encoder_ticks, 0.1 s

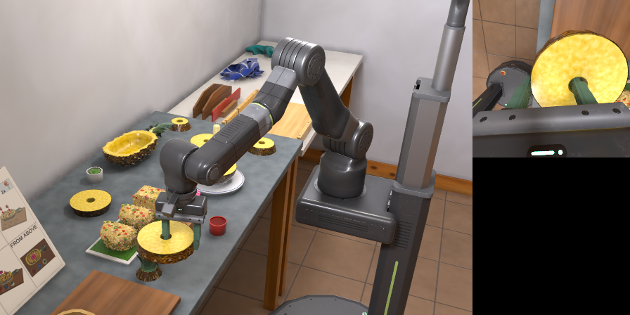R joints -70 52 56 0 72 -32, 335 583 1012, 0 0 -100, 98 22 0, 60. Torso joints 513. Base. Camera -130 1545 1807, 29 -83 -47, -93 -35 4
1246,2645,2680,2048,2866,1680,60,513,0,0,2048

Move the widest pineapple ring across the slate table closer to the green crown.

1216,2638,2764,2048,2786,1768,50,514,0,0,2048
